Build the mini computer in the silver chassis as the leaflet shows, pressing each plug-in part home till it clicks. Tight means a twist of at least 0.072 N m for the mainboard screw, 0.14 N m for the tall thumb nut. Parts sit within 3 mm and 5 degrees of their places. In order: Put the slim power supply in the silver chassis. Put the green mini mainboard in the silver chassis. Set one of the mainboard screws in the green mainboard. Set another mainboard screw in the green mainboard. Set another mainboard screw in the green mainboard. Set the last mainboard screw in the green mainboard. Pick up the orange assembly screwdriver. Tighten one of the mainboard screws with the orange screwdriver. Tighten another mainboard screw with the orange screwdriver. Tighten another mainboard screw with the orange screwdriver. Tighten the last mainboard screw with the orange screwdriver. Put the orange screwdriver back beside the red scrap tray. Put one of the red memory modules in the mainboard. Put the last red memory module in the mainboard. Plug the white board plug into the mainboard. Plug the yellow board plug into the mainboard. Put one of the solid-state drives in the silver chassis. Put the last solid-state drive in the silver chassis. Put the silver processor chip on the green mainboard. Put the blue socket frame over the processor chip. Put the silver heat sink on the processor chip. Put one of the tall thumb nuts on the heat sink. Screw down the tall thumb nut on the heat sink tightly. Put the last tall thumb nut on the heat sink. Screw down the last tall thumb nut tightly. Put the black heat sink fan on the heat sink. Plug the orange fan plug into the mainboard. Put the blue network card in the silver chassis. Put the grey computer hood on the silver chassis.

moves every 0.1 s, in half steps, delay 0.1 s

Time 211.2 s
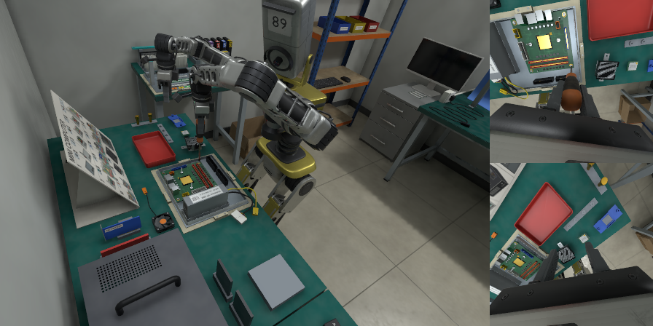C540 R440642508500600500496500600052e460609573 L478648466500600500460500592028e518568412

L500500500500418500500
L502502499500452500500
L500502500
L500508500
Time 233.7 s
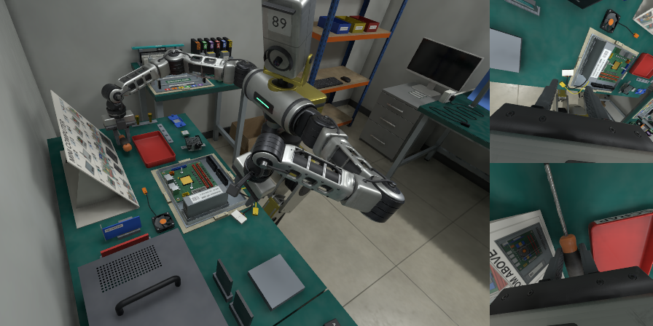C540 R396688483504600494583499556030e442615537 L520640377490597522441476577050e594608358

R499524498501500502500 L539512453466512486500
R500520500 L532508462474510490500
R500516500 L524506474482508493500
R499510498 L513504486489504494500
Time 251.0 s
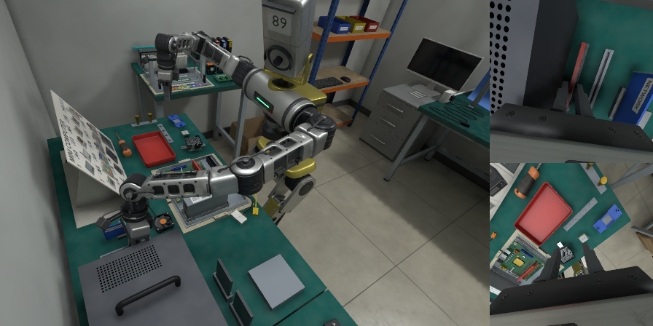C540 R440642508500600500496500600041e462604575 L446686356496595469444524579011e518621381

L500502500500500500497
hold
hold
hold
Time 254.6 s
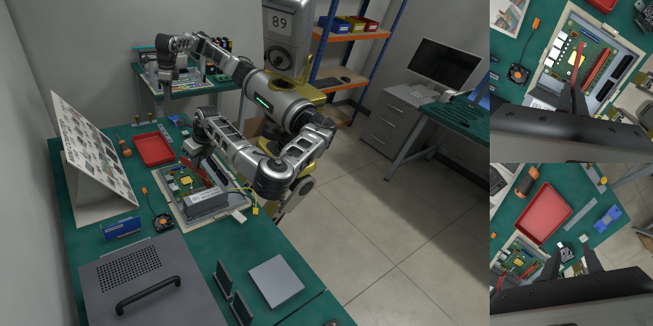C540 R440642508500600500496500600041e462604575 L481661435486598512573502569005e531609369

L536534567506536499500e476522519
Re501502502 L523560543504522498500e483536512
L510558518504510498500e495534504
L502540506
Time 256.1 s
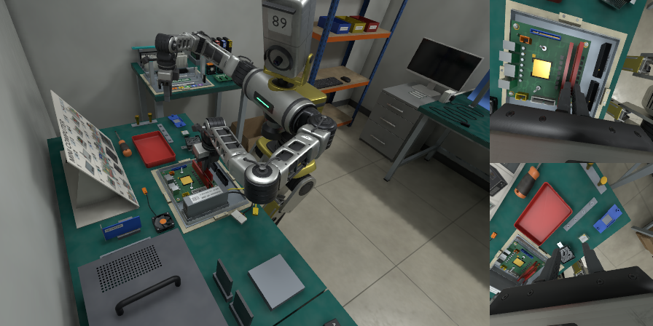C540 R440642508500600500496500600041e462604575 L487678445488598517584501554005e527619372

L500514500
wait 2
L500500500500500500500
hold
L500508500
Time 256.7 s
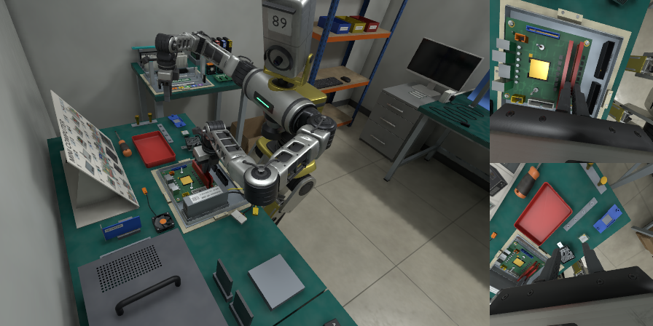C540 R440642508500600500496500600041e462604575 L487680445488598517584501554005e527620372

L500516500
L500520500
L498526501
L498534501
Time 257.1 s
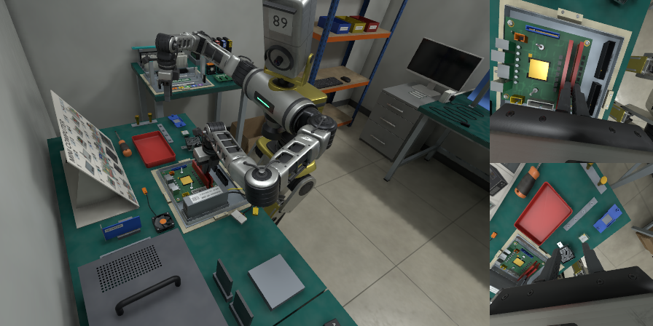C540 R440642508500600500496500600041e462604575 L487680445487598518584501554005e528621372

L498540501497500497500
L498544501
L496544502
L498544501493500494500
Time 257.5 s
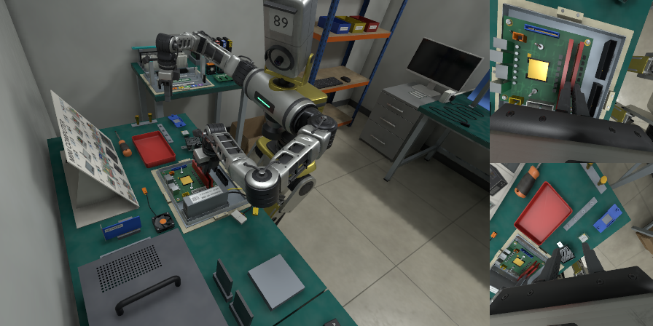C540 R441642508499600500496500600041e462604575 L487682445487598518585501553005e528622372

L498544501492500492500
L497542503498500496500
L495542504508500503500
L497542503505500502500
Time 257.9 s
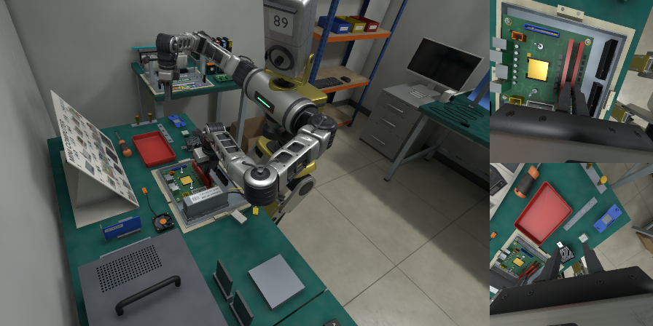C540 R441642508499600500496500600041e462604575 L487682445487598518585501553005e528622372

L497542503498500496500
hold
L499542503496500495500
hold
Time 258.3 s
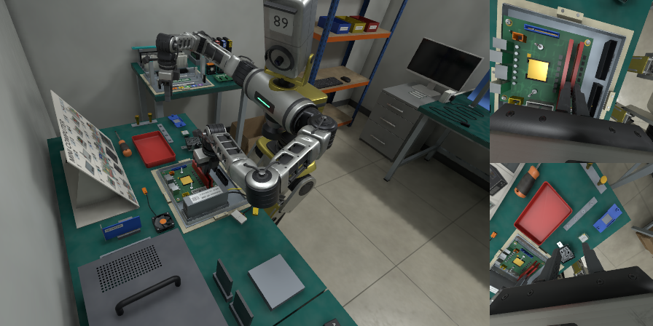C540 R441642508499600500496500600041e462604575 L487682445487598518585501553005e528622372

hold
L498528501
L498516501
L500506500
L500498500497500499500
L500496500
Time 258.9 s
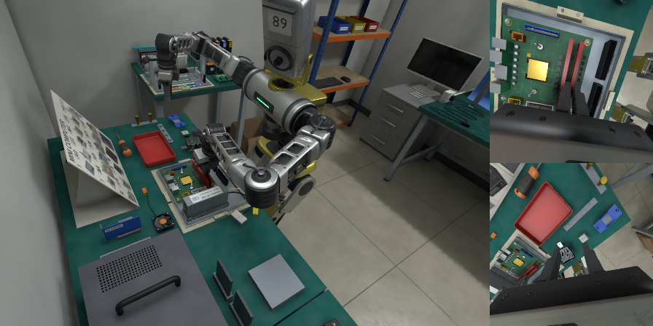C540 R440642508500600500496500600041e462604575 L487682445488598518585501553005e528622372

hold
hold
hold
L500496500497500499509
hold
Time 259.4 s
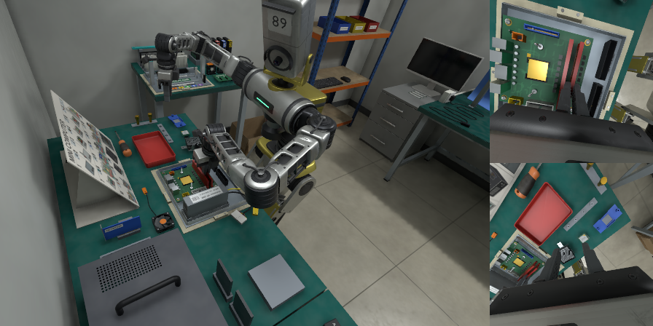C540 R440642508500600500496500600041e462604575 L487682445488598518585501553005e528622372

L500496500499500498509
L500496500500500500509
L500496500500500500509
L500496500500500500509
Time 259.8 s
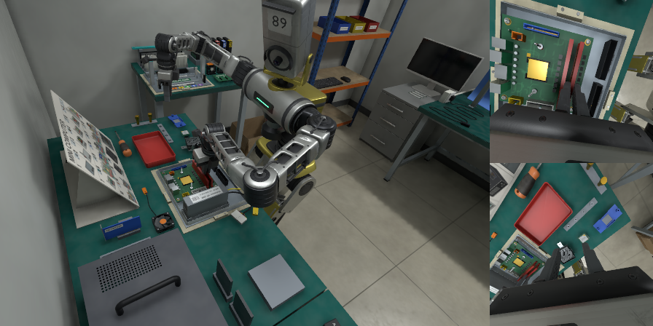C540 R440642508500600500496500600041e462604575 L487682445489598517585500553006e527622373

hold
L500496500501500502509
hold
L500498500500500500509
hold
L500494500
L500478500
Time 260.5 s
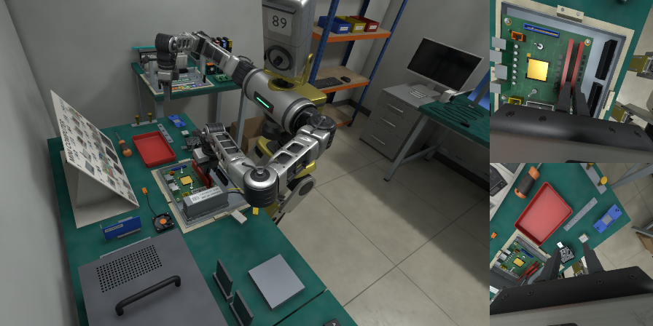C540 R440642508500600500496500600041e462604575 L487682445489598517585500553006e527622373

L499456498
L503442497500496500509e503462492
L509448492501490497540
L515464480501476493540
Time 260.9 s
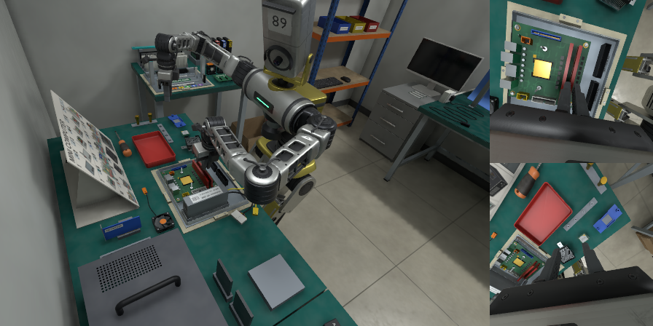C540 R440642508500600500496500600041e462604575 L487672445488598517583500555020e528615371

L524476466499464487530
L535486455501448482500
L540494446502436480500
L544498440502432480500
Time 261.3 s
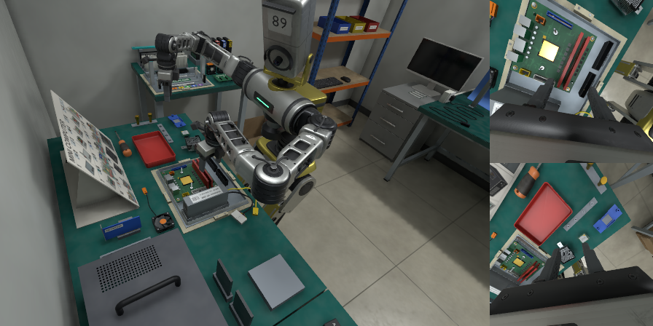C540 R440642508500600500496500600041e462604575 L493668437493599515561492579065e536613366

L544498440501432478500
Re499500498 L545498442501432478500e562490471
L545498442499430478500
L545496442499430478500
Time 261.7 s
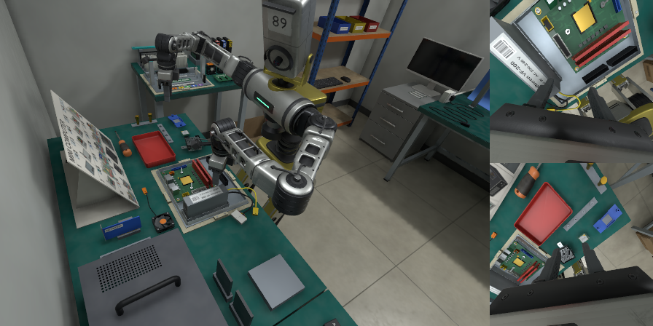C540 R440642508500600500496500600041e462604575 L503667424501599515512485598065e550612359

L545496442502432480500
L545496443502432480500
L545498443501432478500
L544500444501432478500
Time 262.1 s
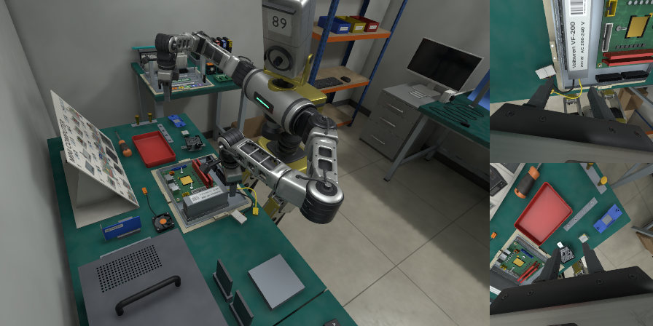C540 R440642508500600500496500600041e462604575 L513666411508598519459486590065e566612355

L541508448500434480500
L528538464501456487500
L512566482501480493500e520518500
L502562495e498512501
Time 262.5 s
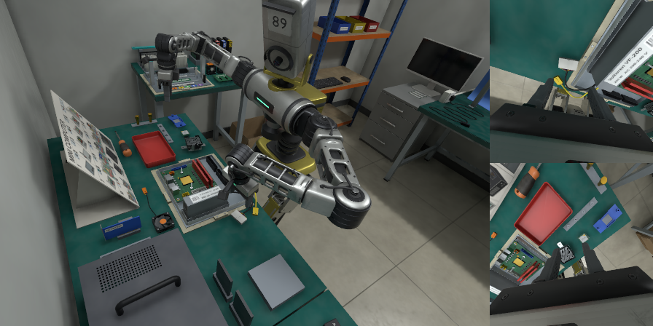C540 R440642508500600500496500600041e462604575 L520672402512596524426492567065e577615355

L499542498e494508501
L500520500498500501500e496510502
Le498502501
hold
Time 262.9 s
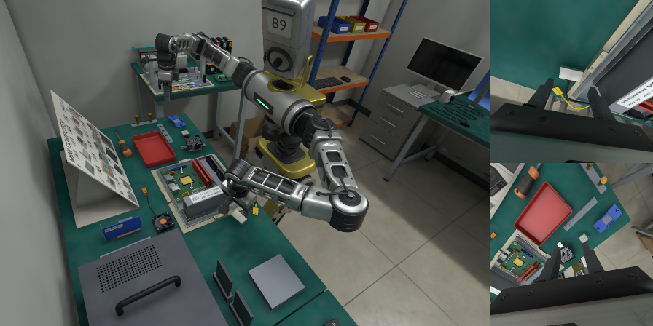C540 R440642508500600500496500600041e462604575 L520679402512596524425493566065e577616355

hold
hold
hold
hold
L501518502502500499500
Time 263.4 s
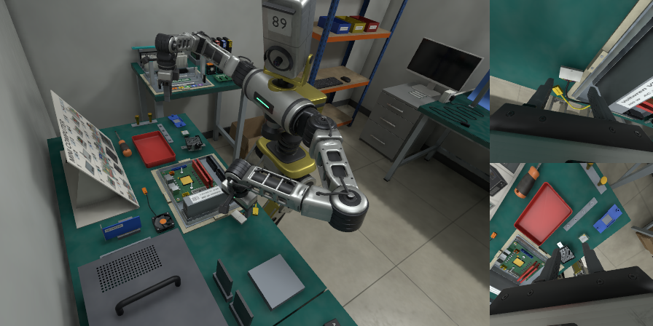C540 R440642508500600500496500600041e462604575 L520679402512596523425493566065e577616355

L501536502503500497500
L501548502
L501550502
L501542502
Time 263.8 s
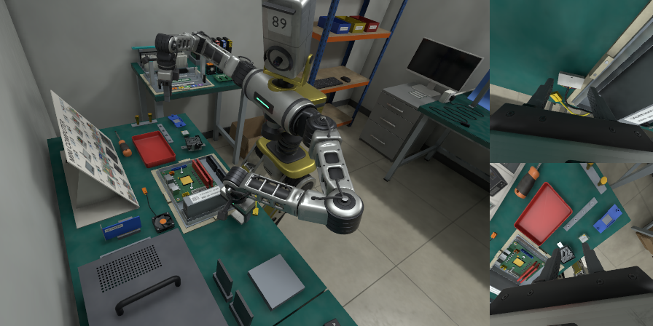C540 R440642508500600500496500600041e462604575 L520689402514596525425494566065e575620355

L500528500
L499514498
hold
hold
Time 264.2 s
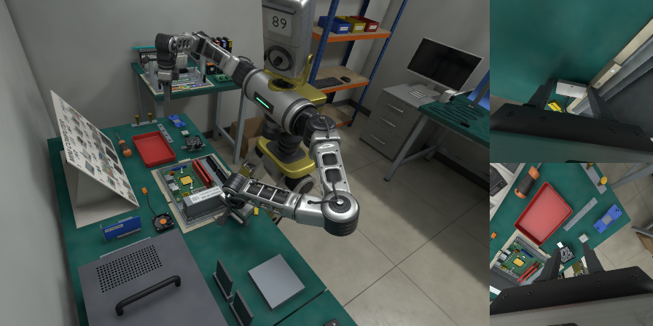C540 R440642508500600500496500600041e462604575 L520692402513596525425494566065e574621355

L500500500500500500460
L500500500500500500460
L500500500500500500460
L500500500500500500490
L500500500500500500490
L500500500500500500490
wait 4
R507502486496484500487 L500476500
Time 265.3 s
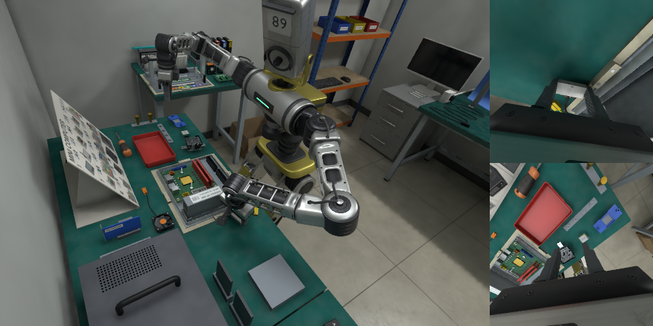C540 R440642508500600500496500600041e462604575 L520692402513596525425494566050e574621355

R516504471491466499500 L498450501
R524506459488448498500 L494424502504498500500
R528506449486436497500 L490408507508496499500
R532506443482432499500 L476410515519492498500
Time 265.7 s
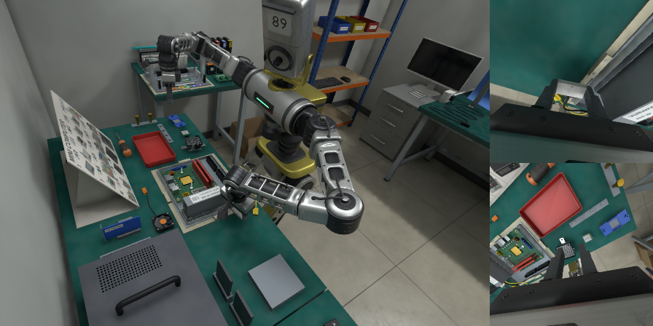C540 R444643501502600493467507594028e460604572 L519680402513595527424492565050e576616355

R534508442481430502500 L460424524530486498500
R534508442482430503500 L451452528535482500500e478492501
R532506443482430503500 L447476529537482499500
R532506443480430504500 L445488530539482500500
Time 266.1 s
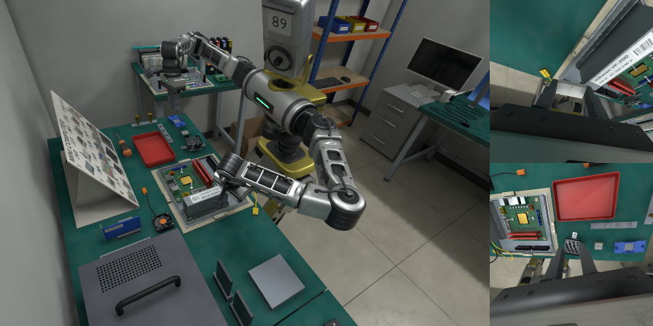C540 R451644489507598483425517563028e456604568 L511666407510588547418480554050e572615355

R532506443477432508500 L445492530539480500500
R532506443476432510500e485498480 L445492530537480499500
R533506445477432512500e483498477 L445492530537480499500
R532508443475434513500e483500470 L448492527535480500500
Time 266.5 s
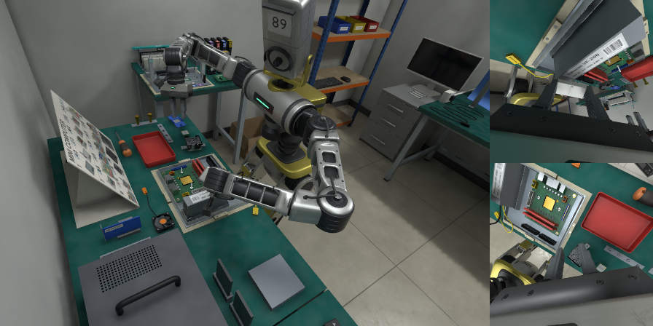C540 R458646476513595472403517514028e453603562 L499664414502570571412468534050e567620356

R532508443474434516500 L453492522533482501500
R533506445475434517500 L464492518526488500500
R534506442473436518500 L475494513517492499500
R532506443471436519500 L487498506509494501500
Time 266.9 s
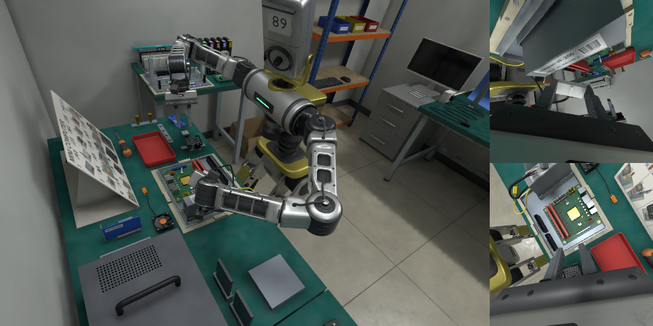C540 R466647464518591462407504463028e449605555 L490662418493553584409462516050e563625357

R533504445470438522500 L496500502
R533504445469438524500
R532506443470440526500e484510459
R532506443468442527500e486508462
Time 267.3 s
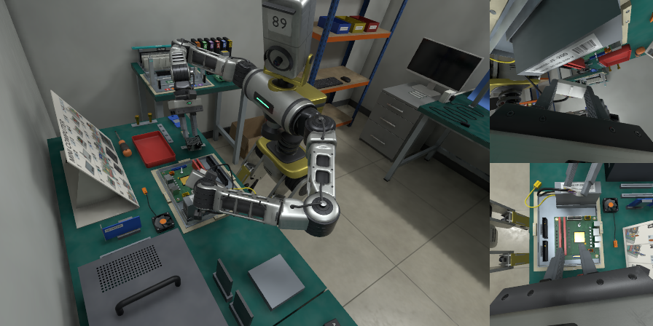C540 R473648451524585452435477427028e445608547 L489662419492551586409462514050e564625357

R533506445467442529500
R533506445467442529500
R530504443465444530500
R529504446465448530500
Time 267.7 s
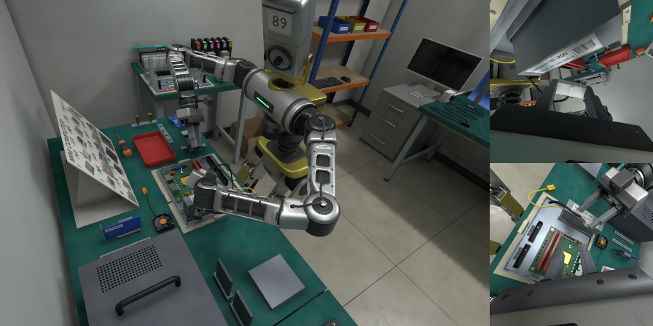C540 R480650439529578444479448417028e442612537 L489662419492551586409462514050e564625357

R530504452469452529500
R524502464477464523500
R514502477485476515500
R506500489492488506500
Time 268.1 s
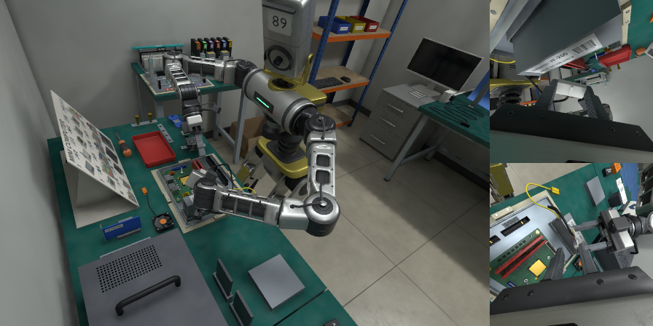C540 R486650429534571439515432429028e441615530 L489662419492551586409462514050e564625357

hold
R500500500
hold
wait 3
R504512489501500502500
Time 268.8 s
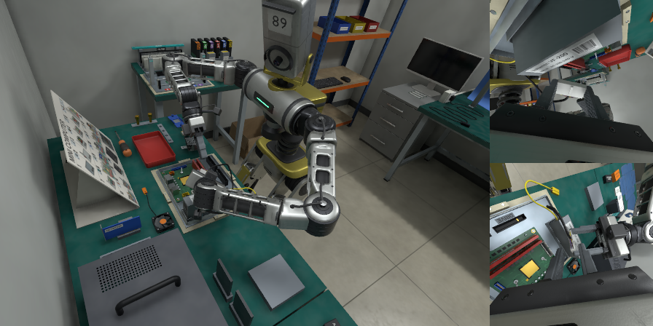C540 R486650429535570438518430431028e441616530 L489662419492551586409462514050e564625357

R508524479
R510530474501502502500e498504470
R510530474
R510524478
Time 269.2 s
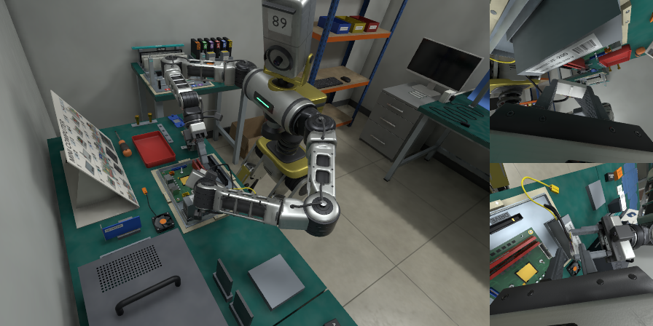C540 R488655424533571438518431430028e441617524 L489662419492551586409462514050e564625357

R509522481
R508518483
R508516488
R504508494
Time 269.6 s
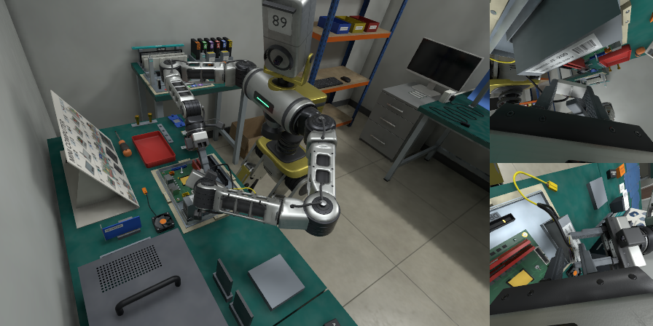C540 R490660420533571438518431430028e442619519 L489662419492551586409462514050e564625357

R501502497
hold
R500500500502500499472
hold
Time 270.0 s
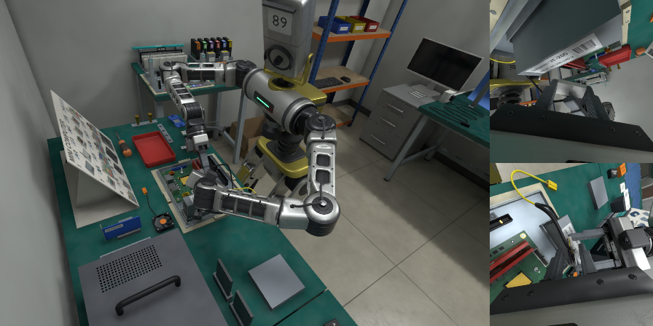C540 R490661420533571439518431430016e442619519 L489662419492551586409462514050e564625357

hold
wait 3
L500500500500500500513
hold
hold
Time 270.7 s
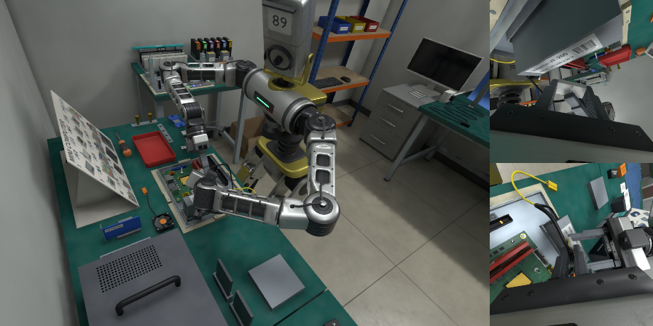C540 R490661420534572439518431430011e442619519 L489662419492551586409462514063e564625357

hold
R500502500504498500500 L501494491
R497508499513492499500 L502484475
R494516501520488496500 L504478463
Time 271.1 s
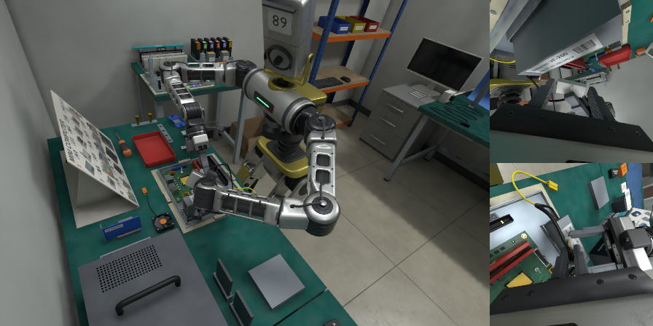C540 R490661420534573441519433428011e442619517 L489661418492551586409462514063e564624357

R490520502530484494500 L504476459
R490522502534480492500 L504470463
R490522502535480491500 L503460472
R491524504536480493500 L509460476491502499500
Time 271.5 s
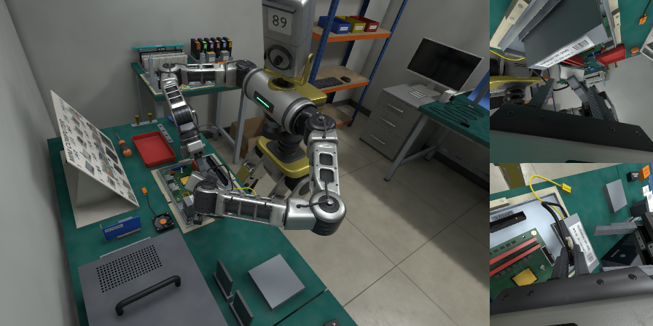C540 R488666420545582463526449418011e443619508 L490655409492551586409462514063e567622356

R489522505536480493500 L524468470480504500500
R489520505536480493500 L539478459471504499500
R489520505536480493500 L547488452464504498500
R488520503536480493500 L549492451460504498500
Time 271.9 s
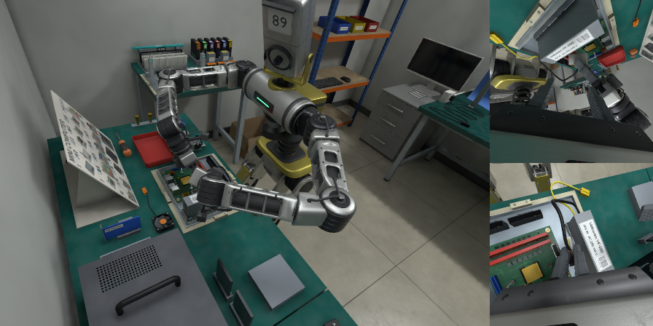C540 R486670421553585494537471412011e448620494 L496649402494564576409465522063e573616355

R486520504536480493500 L548492449461504500500
R486520504536480493500 L549490446461504500500
R486518502534482494500 L549490446462504499500
R490518502526486495500 L550490448462504497500
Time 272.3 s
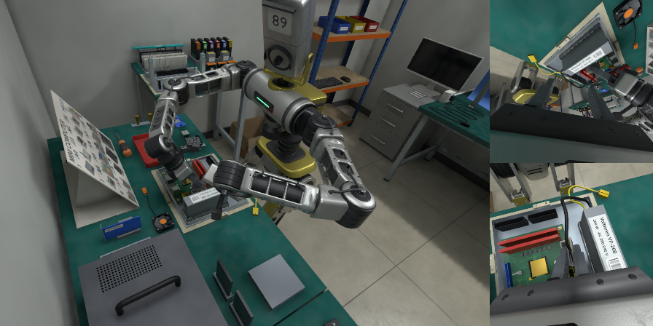C540 R483674421556579525549492413011e458622477 L507647391496584554409474534063e581611355

R493522503514492498500 L550490448460506498500
R496520506506496499500 L547488447460506498500
R503512512 L547486447462504499500
R509506516 L547486447462504499500
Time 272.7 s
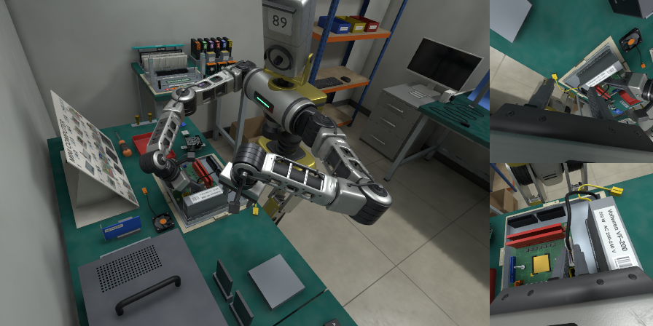C540 R483678422556575536554500416011e462624473 L517644379499596527410487543063e589608356

R509502516 L544488451464504498500
R505500511 L535490461471504497500
L525492472480502498500
L514496483488502498500
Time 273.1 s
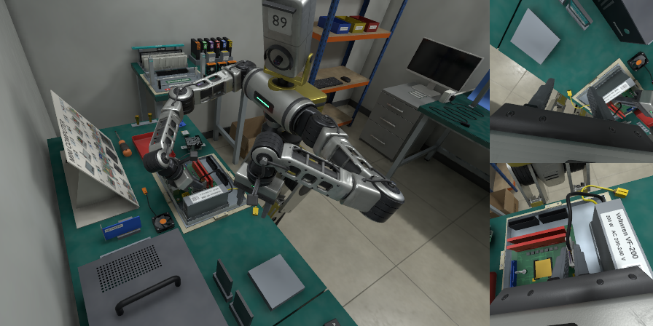C540 R484679425556575536554500416011e459625476 L526642369500600503412498547063e595608358

L506498493
L502500499498500501500
hold
hold
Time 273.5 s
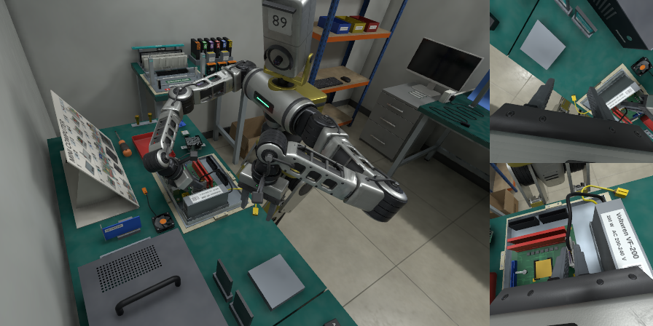C540 R484679425556575536554500416011e459625476 L528642368500600499412500547063e596608358

hold
R500502500502500499500
R500506500
R500506500501500497500
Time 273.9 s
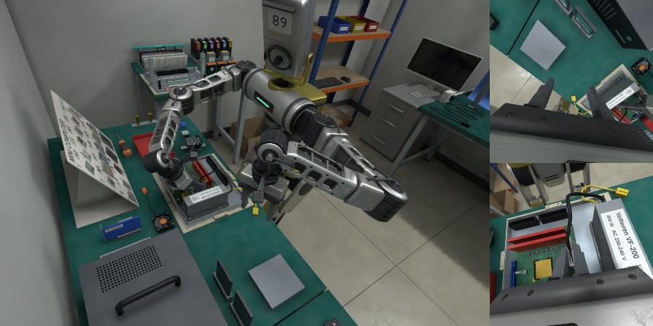C540 R484680425556574536554501416011e460625476 L528642368500600499412500547063e596608358

hold
hold
hold
R500506500
R500512500
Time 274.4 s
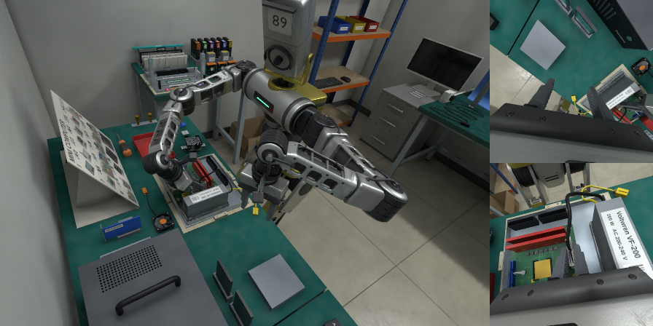C540 R484680425557574536554500416011e460626476 L528642368500600499412500547063e596608358

R500512500
R500512500
hold
hold
